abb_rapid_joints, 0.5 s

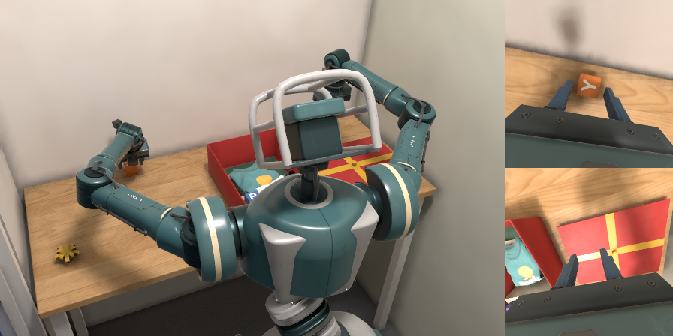R joints 103 44 -90 71 -84 101 23, 551 -303 177, 1 1 -100, 9 -100 -1, 41. L joints 93 45 -103 70 -102 55 36, 666 340 47, 51 4 -86, 8 -100 0, 58. Torso joints 292. Base. Camera -678 357 1033, 75 -25 -61, -30 -95 2
T_ROB_R: MoveAbsJ [103.2,43.5,-89.8,71.4,-83.5,101.1,23.4], vmax, fine, tool0;
T_ROB_R: g_MoveTo 41.0;
T_ROB_L: MoveAbsJ [92.9,44.9,-102.9,69.9,-102.0,54.6,36.0], vmax, fine, tool0;
T_ROB_L: g_MoveTo 57.7;
Set_torso [292.1];
Set_base [0.0,0.0,0.0];

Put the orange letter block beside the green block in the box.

T_ROB_L: MoveAbsJ [91.0,43.1,-102.8,66.5,-101.7,52.9,34.8], vmax, fine, tool0;
T_ROB_L: g_MoveTo 53.7;
